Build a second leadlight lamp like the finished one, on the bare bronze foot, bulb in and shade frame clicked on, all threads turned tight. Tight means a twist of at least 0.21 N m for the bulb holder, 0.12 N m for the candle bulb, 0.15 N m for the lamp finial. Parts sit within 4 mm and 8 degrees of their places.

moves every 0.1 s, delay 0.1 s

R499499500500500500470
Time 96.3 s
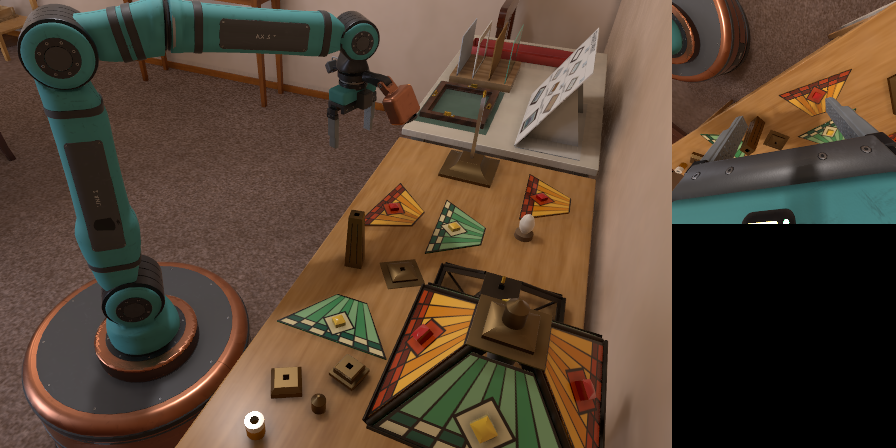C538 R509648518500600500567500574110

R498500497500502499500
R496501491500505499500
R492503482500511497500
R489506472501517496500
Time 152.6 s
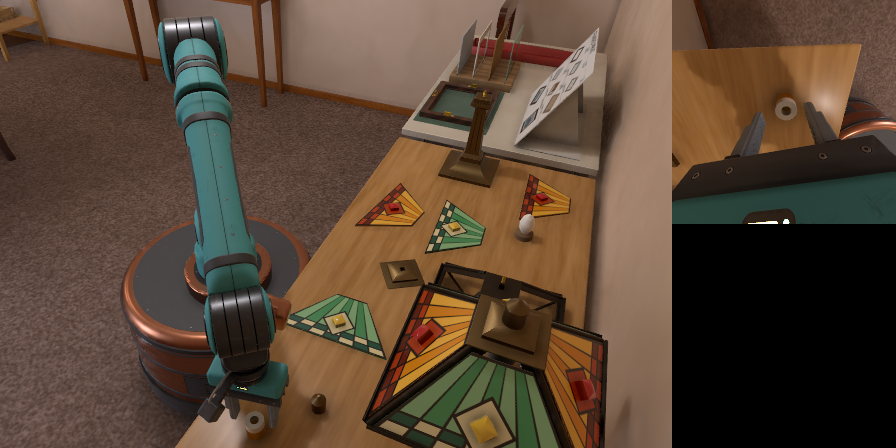C538 R468693365500600500402500522056

R499515502
R500514501
R500509501
hold
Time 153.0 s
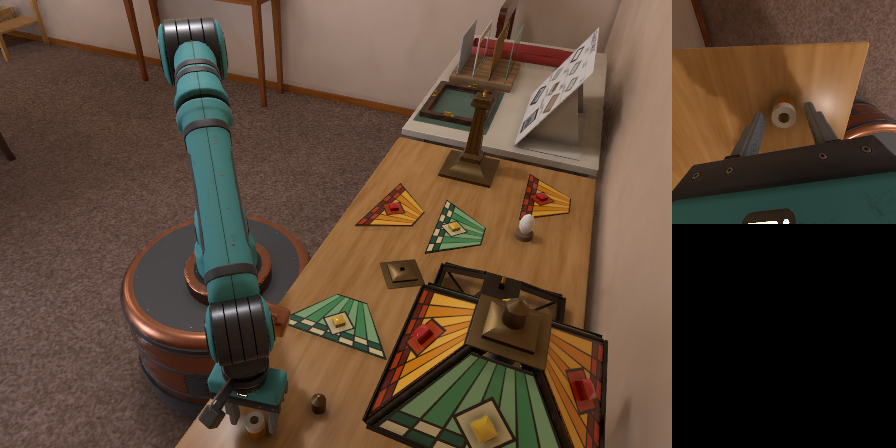C538 R467698365500600500402500522056

hold
R500499502500500500460
R500499501500500500460
R500499501500500500460
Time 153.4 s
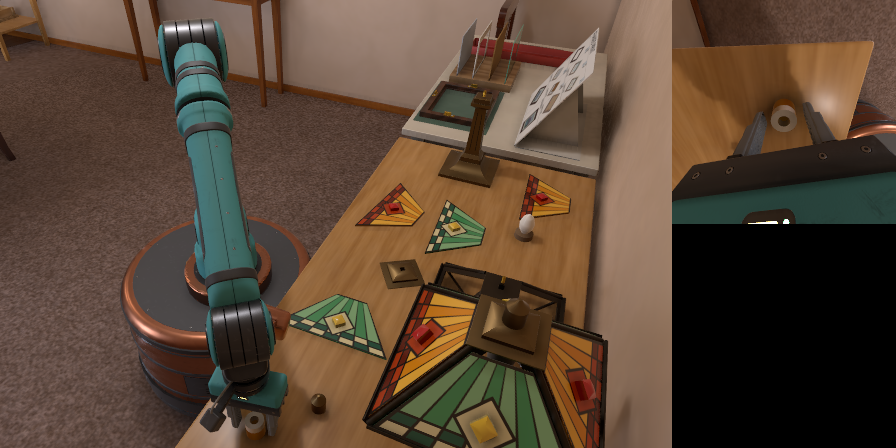C538 R467700365500600500402500522041

hold
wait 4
R501488502
R503477505
R511466518500496500500
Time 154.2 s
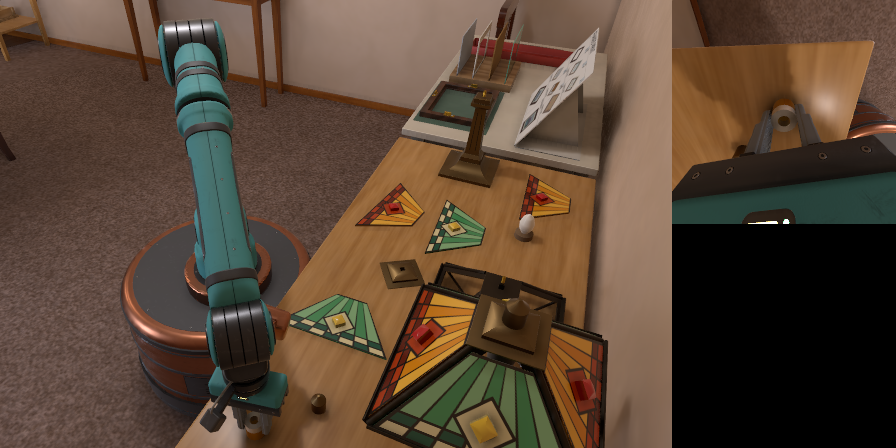C538 R468699365500600500402500522031

R521462534500492500500
R530463548500488500500
R535466556500486500500
R537469558500484500500
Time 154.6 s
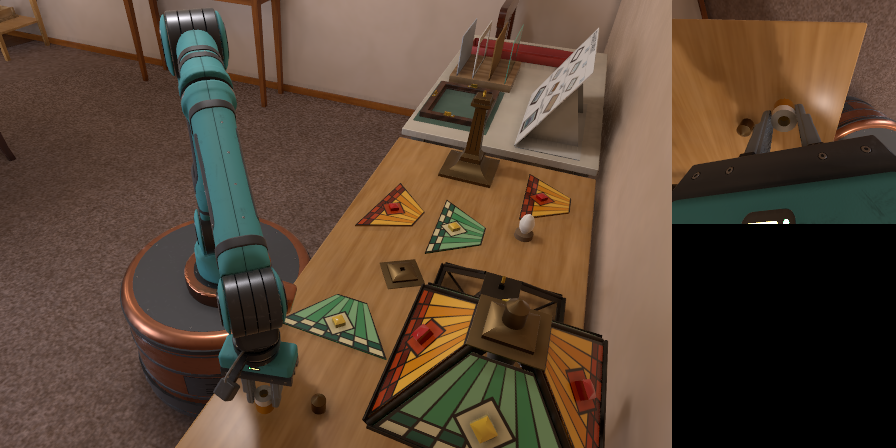C538 R473689373500600500401500515031

R537471559500482500500
R538472559500480500500
R538472560500480500500
R539473561501481500500
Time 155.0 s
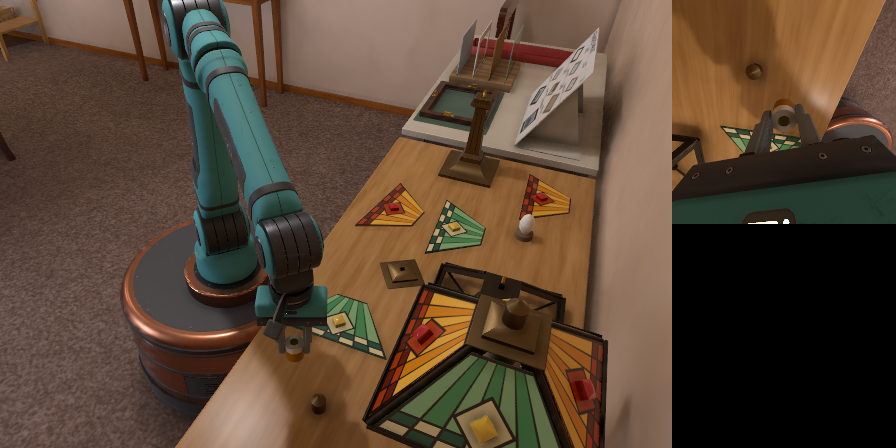C538 R484679392500600499400499496031

R539474561501482500500
R540475561501483500500
R540476561500484500500
R540476561500485500500
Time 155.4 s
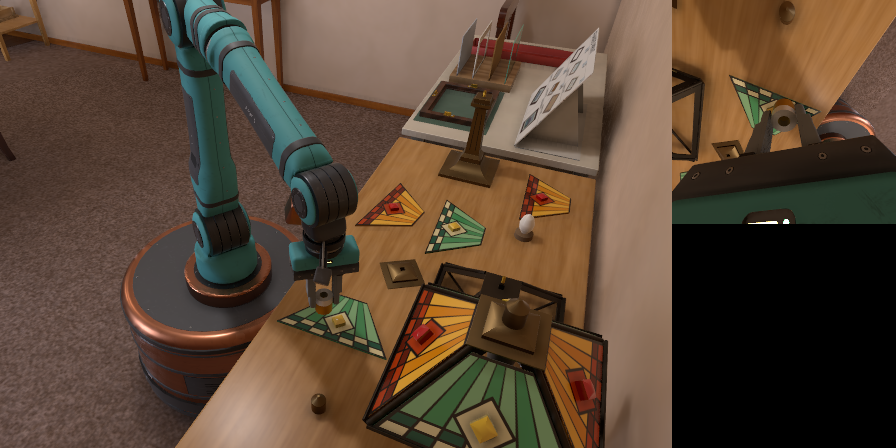C538 R497671412499600499403499475031

R539476561500486499500
R540476561501487499500
R540477561501487499500
R540477560501487500500
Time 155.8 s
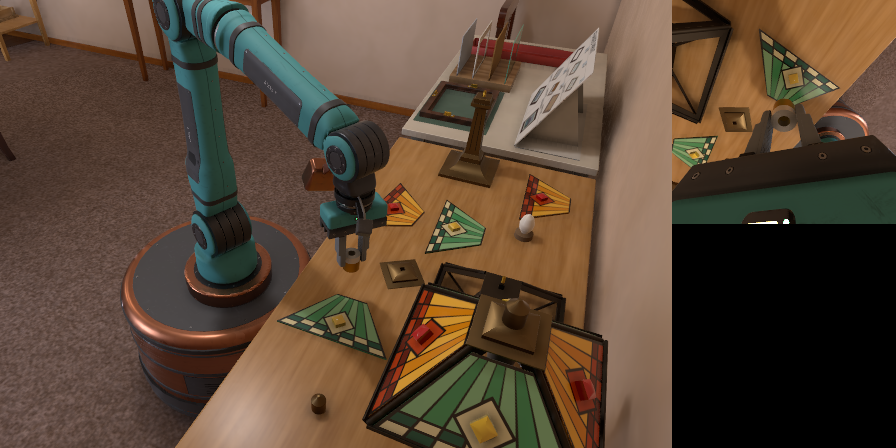C538 R509664432499600499408499460031

R540478560501488500500
R540477561501489500500
R540477561501489499500
R540478561500489499500
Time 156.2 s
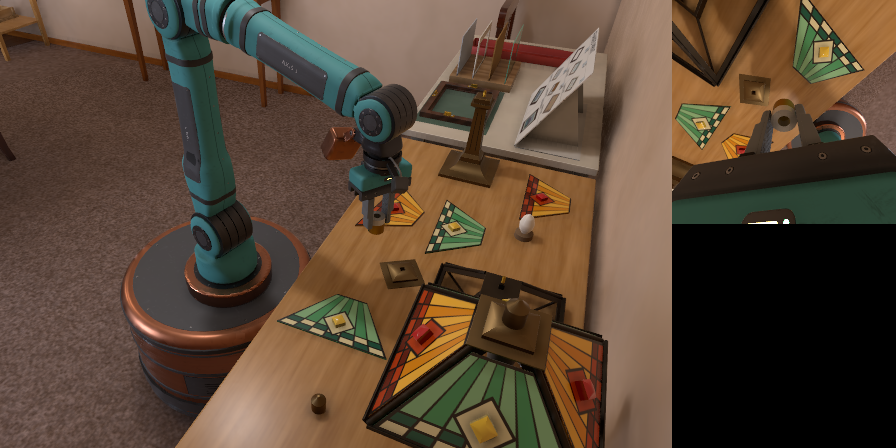C538 R522657451499600499415499448031

R540478561500489499500
R540478561500489500500
R541478561501489500500
R541479561501489500500
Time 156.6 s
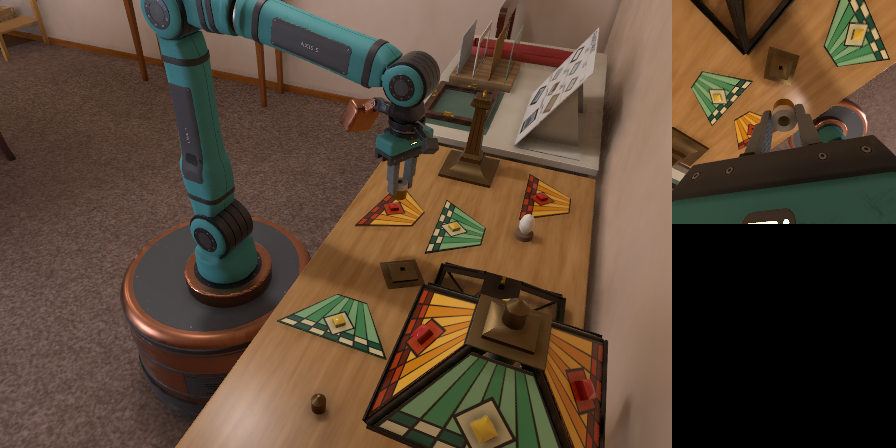C538 R535650471499600499422499438031

R541480561501489499500
R540481561501489499500
R540481561501488499500
R541481561501488500500
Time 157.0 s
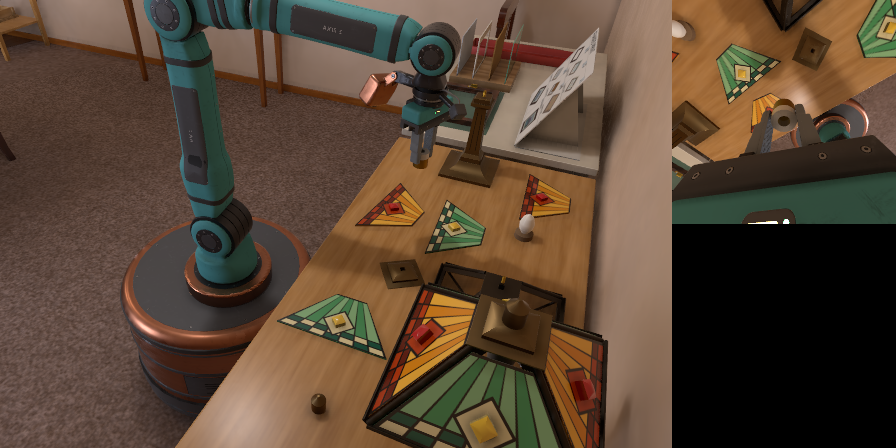C538 R548643491499600499430499429031

R541481562501487500500
R541482562501486500500
R541483562501485500500
R541485562500485500500
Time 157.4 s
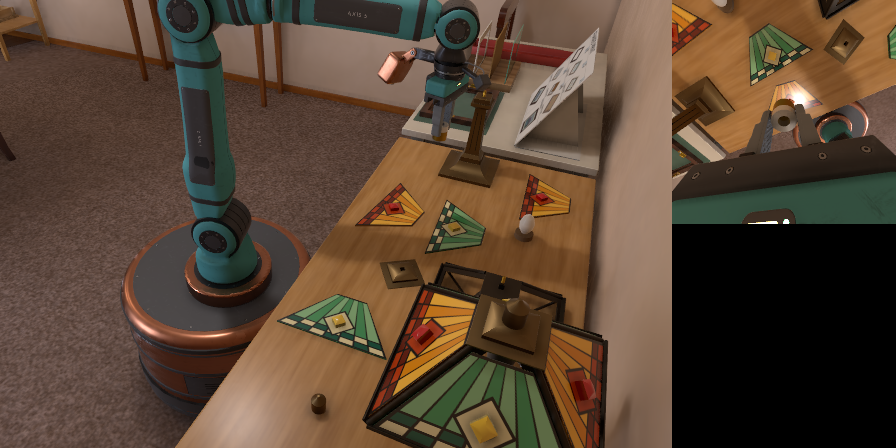C538 R560638511499600499441499420031

R542486562500484500500
R542488562501483499500
R541490562501481499500
R541493562501480499500
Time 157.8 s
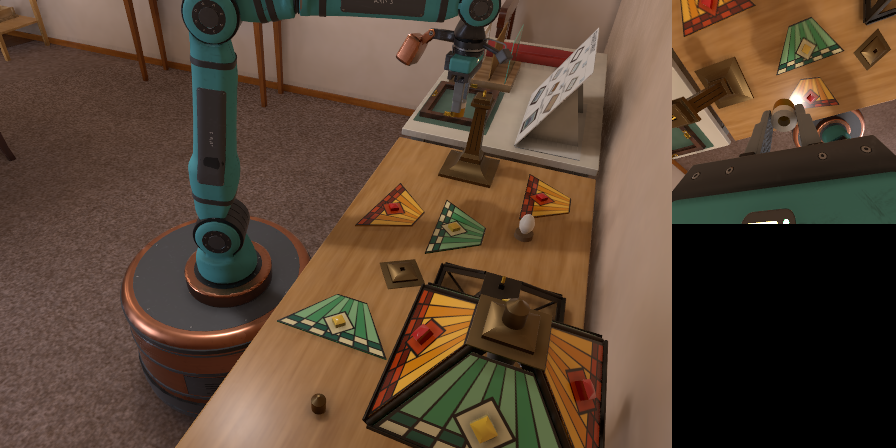C538 R574633531499600499456498410031

R541496563501479500500
R542498563501481500500
R541500562500483500500
R539501560500485500500
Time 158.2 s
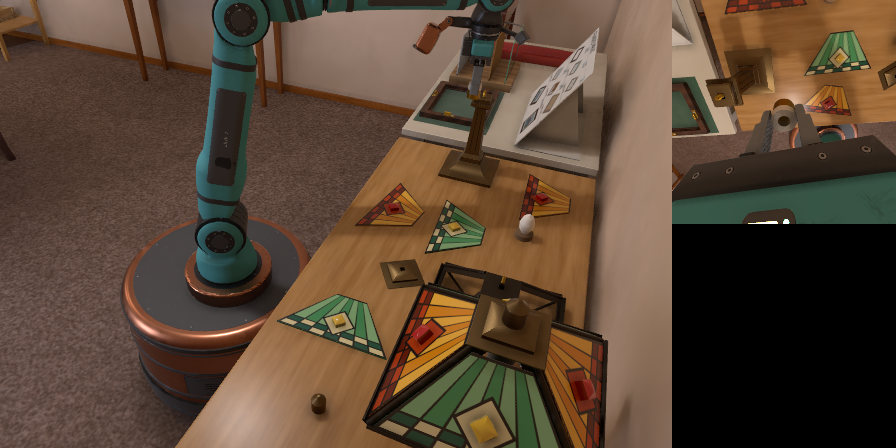C538 R587632551499600499477499403031

R535504555500486499500
R526510541501490499500
R515516525
R506514511
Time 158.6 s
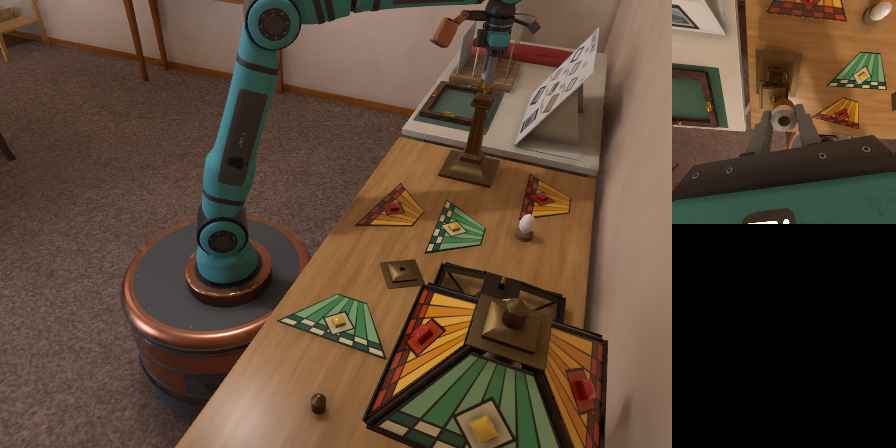C538 R598633568499600499491499400031

hold
R499502500500500500500
hold
hold
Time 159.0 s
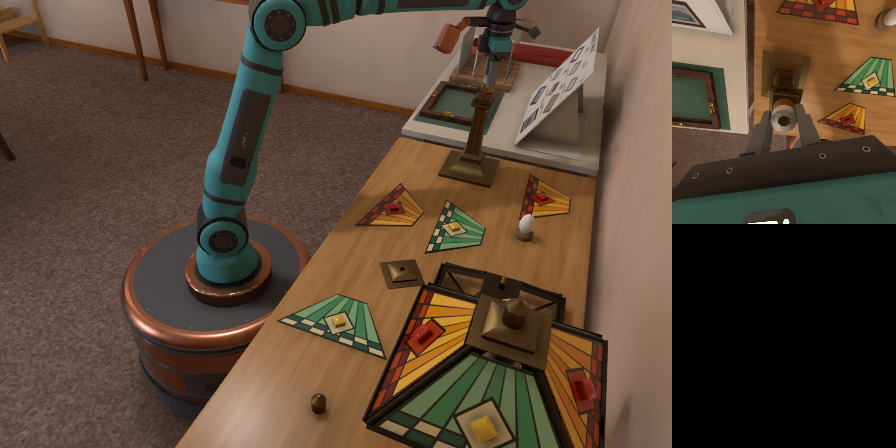C538 R601638573500600500494500400031

hold
hold
R497498499
hold
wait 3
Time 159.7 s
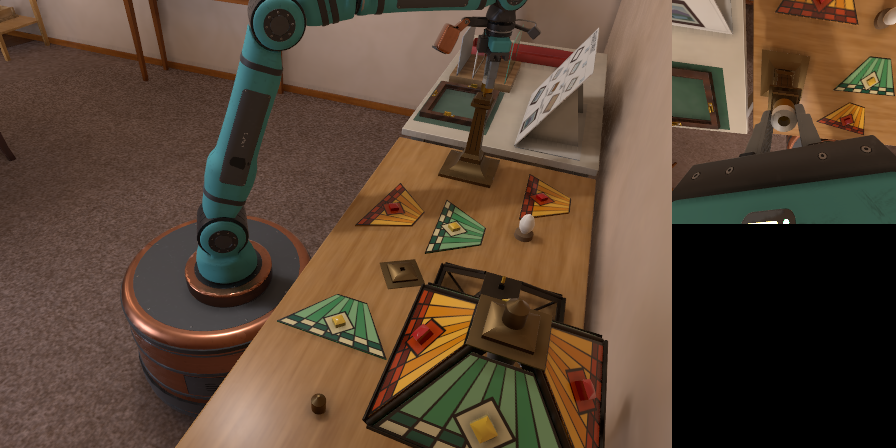C538 R600638572500600500494500400031

R497501500
R496504501
R495507501500499500500
R496510501
hold
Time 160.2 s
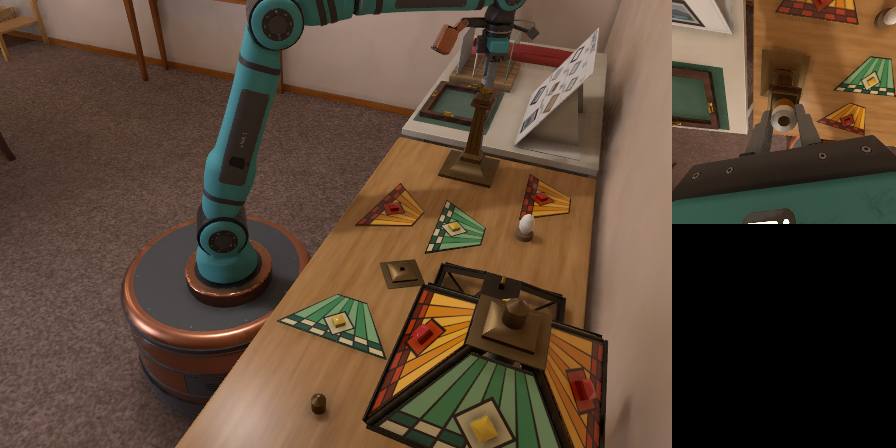C538 R600638572501600500495500400031

R498510501500500501500
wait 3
R498506501
R498502501
R498498501
R498494501
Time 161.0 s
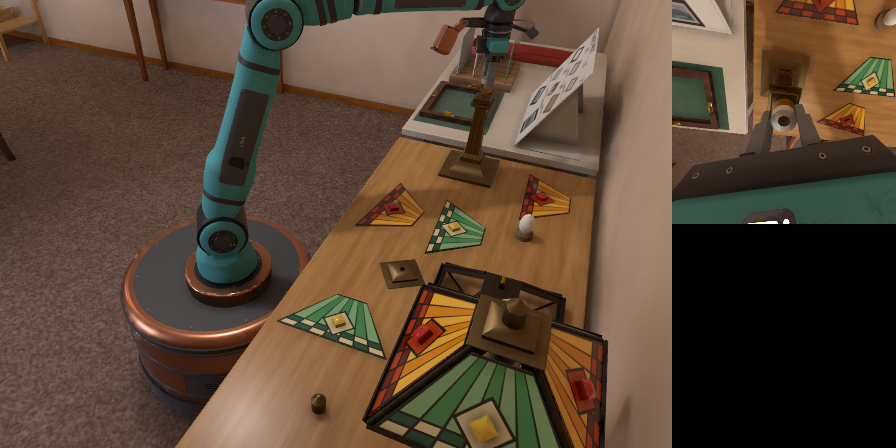C538 R600638572500600499495499400031

R498493500
hold
hold
hold
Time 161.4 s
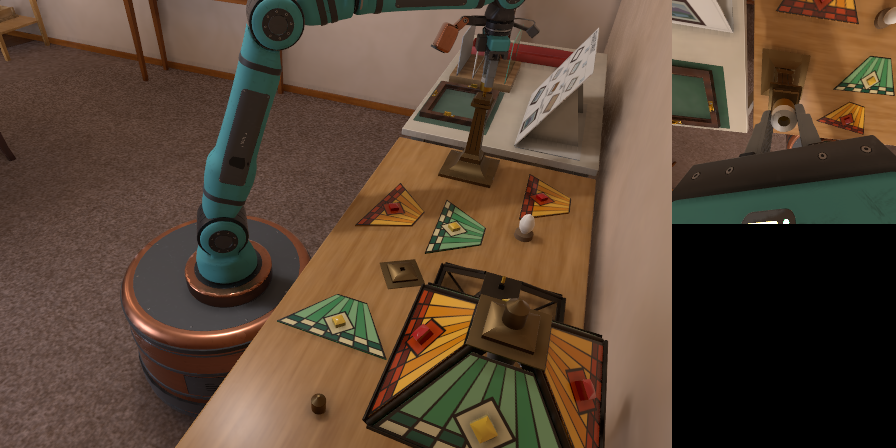C538 R600637573500600500495500400031

hold
R498500500
R497503500
R497505500
R498507500
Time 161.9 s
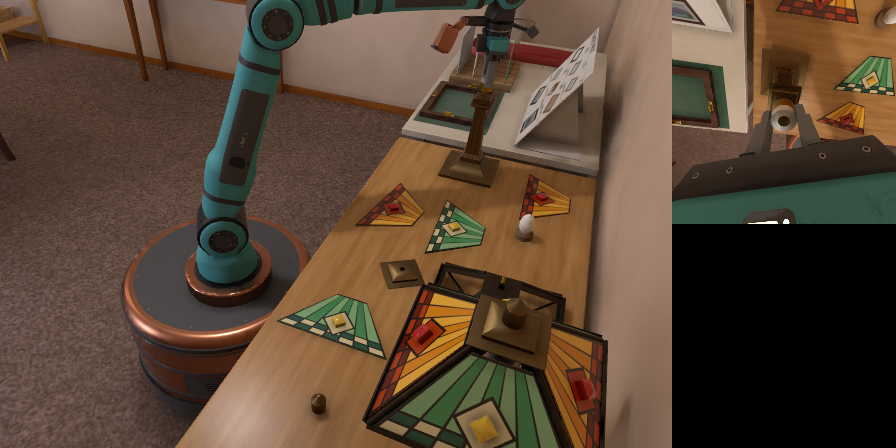C538 R599638572500600500495500400031

R499507500
R498508500
R498505500
R498501500
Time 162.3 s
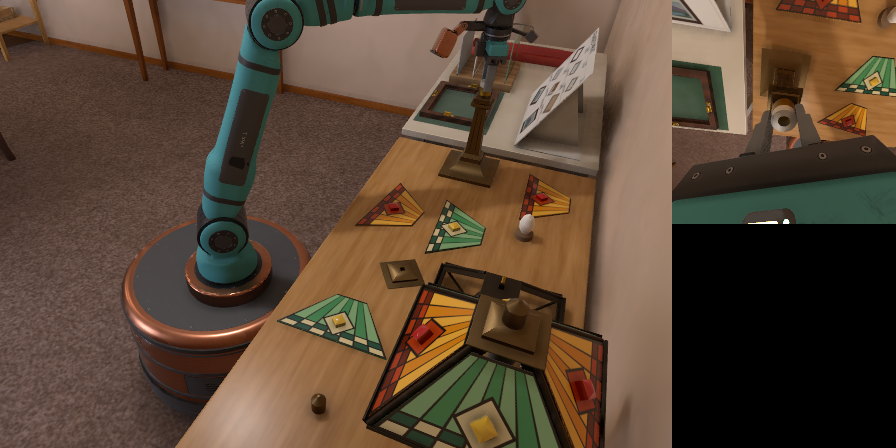C538 R599640573500600500495500400031

hold
hold
R499498500
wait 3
R498499500500523500500
R498499500501546500500
R498500500501565500500
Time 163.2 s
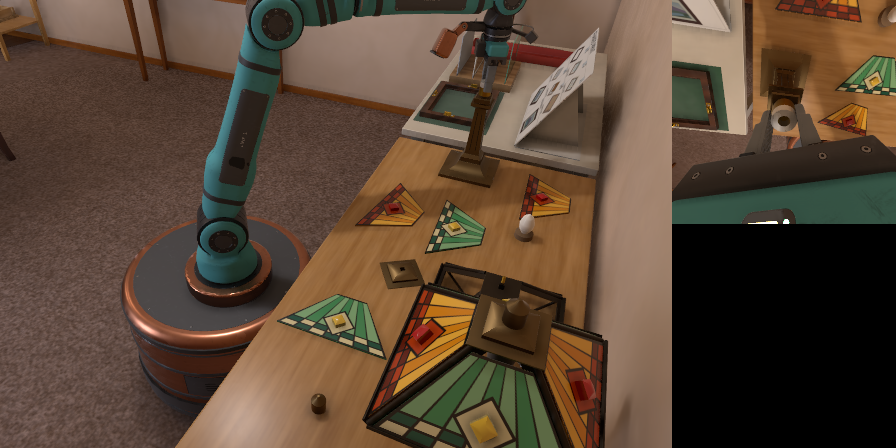C538 R599640573500600500491500400031

R498500500501571500500
R498500500500573500500
R498500500500573500500
R498500500500573500500
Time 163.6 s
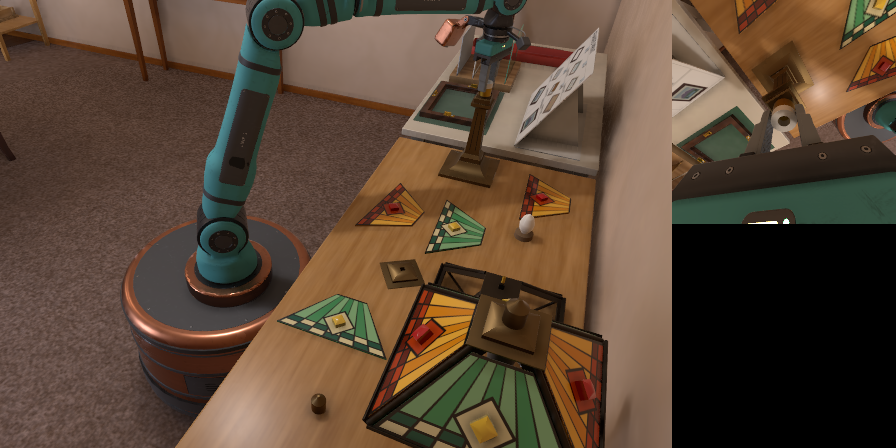C538 R599640573500600500425500434031

R498500500500573499500
R498500500500573499500
R498500500500573499500
R498500500500573499500
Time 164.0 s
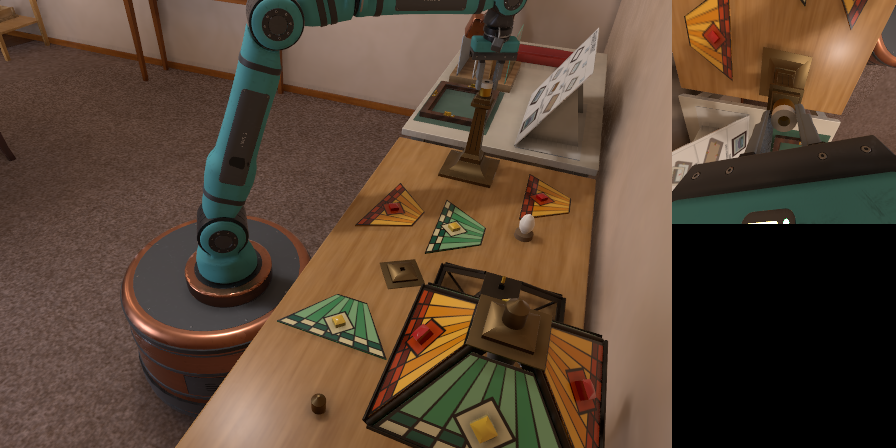C538 R599640573499600500401499510031

R498500500500574499500
R498500500500574500500
R498500500500574500500
R498500500500573500500
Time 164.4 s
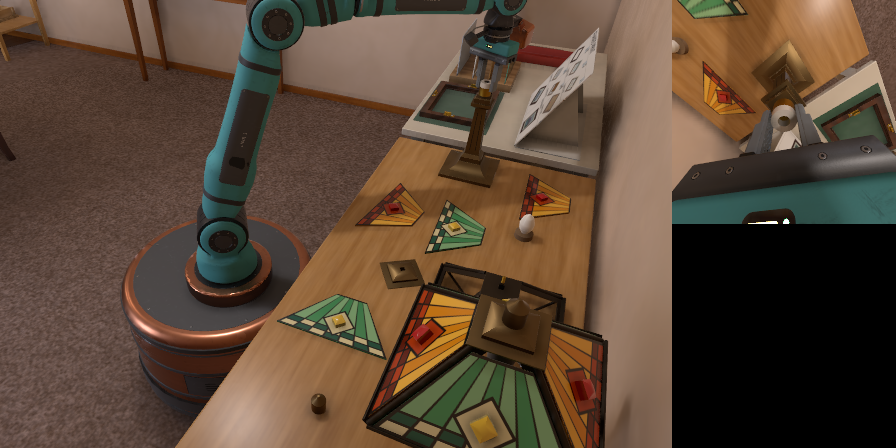C538 R599641573499600500441499580031

R498500499500573500500
R498500499500573500500
R498500499500571500500
R498499500499558500500
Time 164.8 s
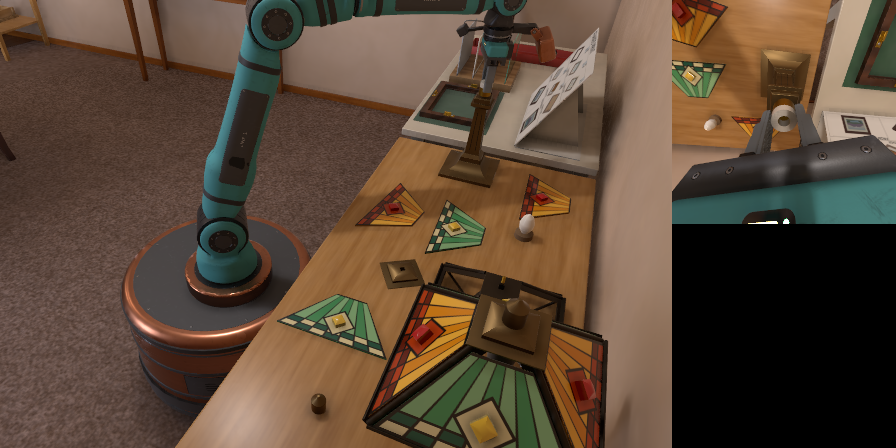C538 R599641573500600501519499598031

R498499500499543500500
R498499500500531500500
R498499500500526500500
R498499499500524500500
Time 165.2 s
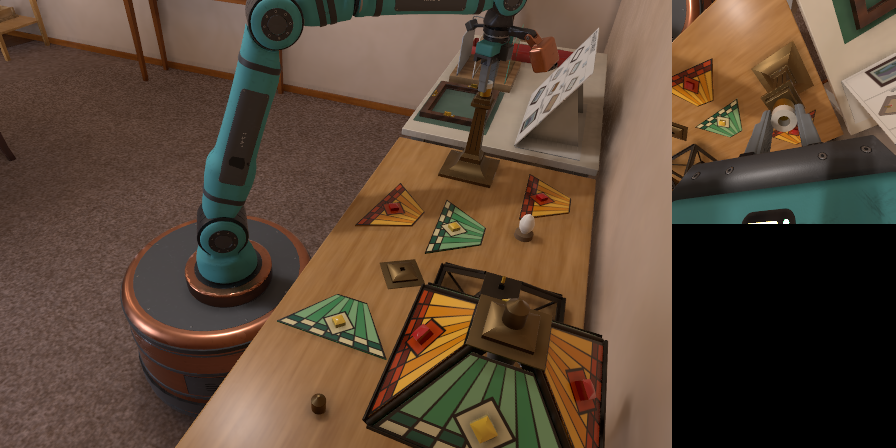C538 R599641573500600500569500572031

R498499499500525500500
R498498499500538500500
R498498499500553500500
R498498499500565500500
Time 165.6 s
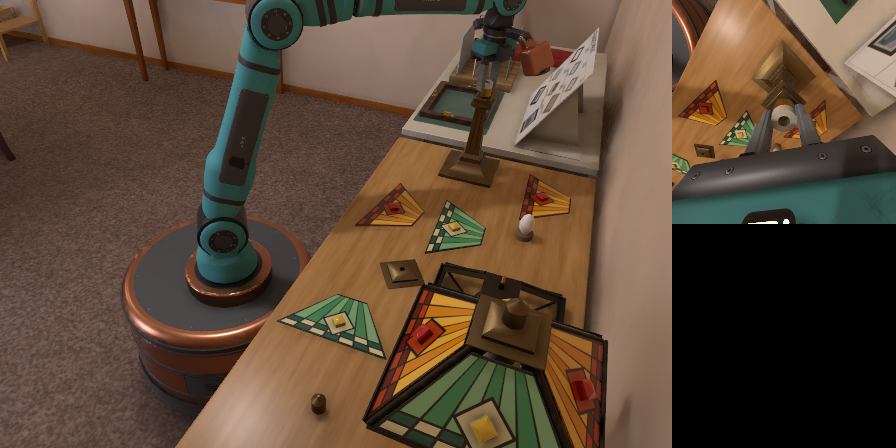C538 R599641573500600501588500548031

R498497499500571500500
R498497499500573500500
R498497500500573500500
R498496500500573500500
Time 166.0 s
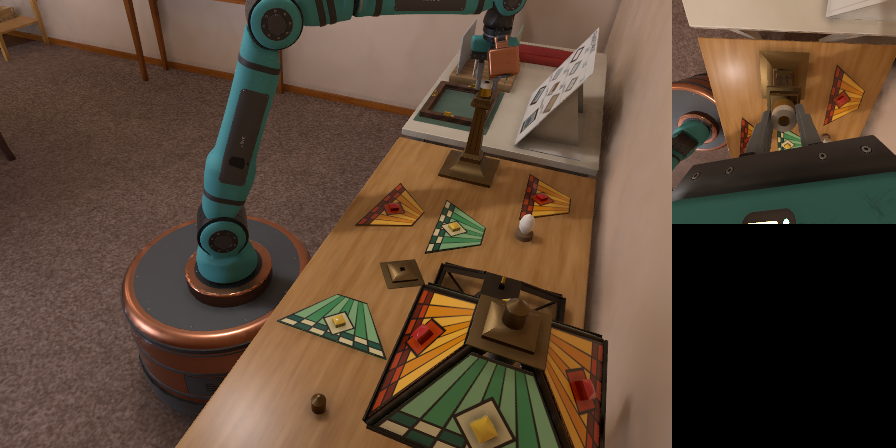C538 R599641573500600500597500475031

R498496500500570500500
R498496499500553500500
hold
hold
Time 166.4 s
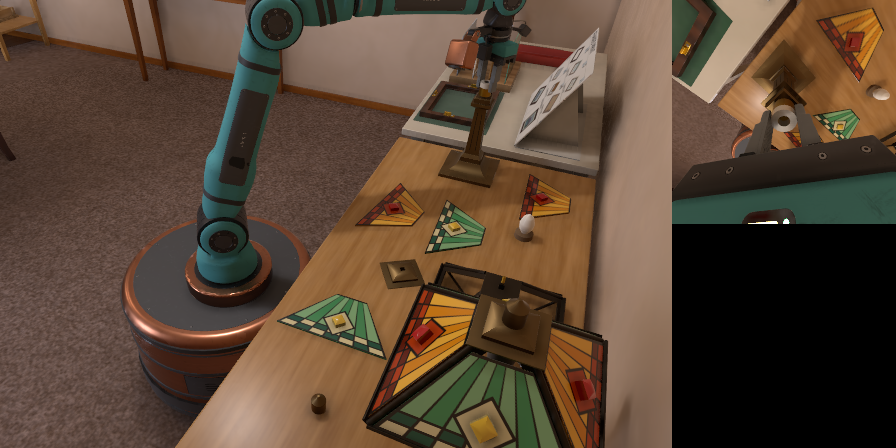C538 R599641573500600500551500414031

R498496499500503500500
hold
hold
hold
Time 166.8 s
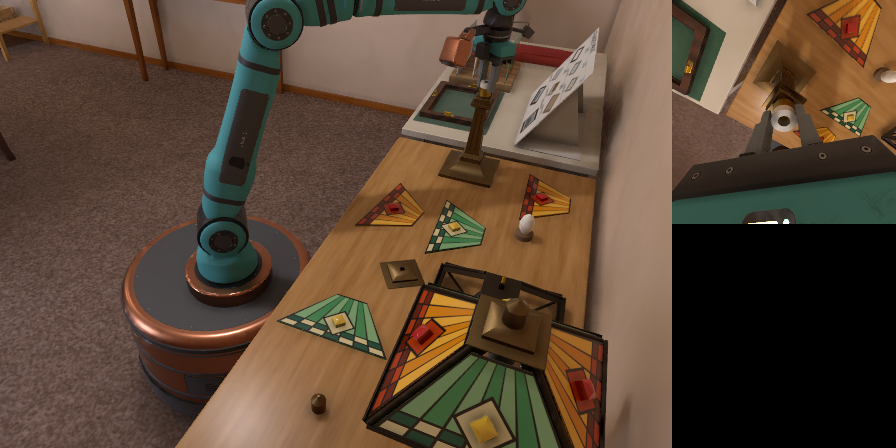C538 R599641573500600500542500409031

R499498500500500500500
hold
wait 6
R498497500500496500510
R498496500500489500500
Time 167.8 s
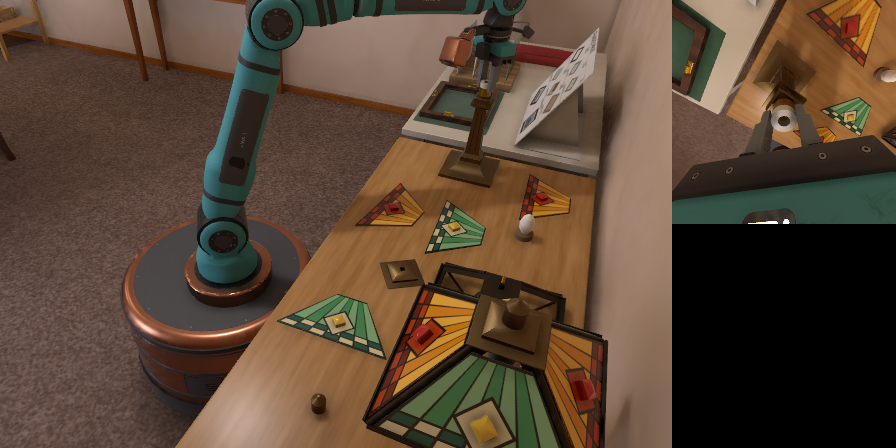C538 R600641573500600500542500409035

R498496500500470500500
R498497500500451500500
R499498500500436500500
R499499500500430500500
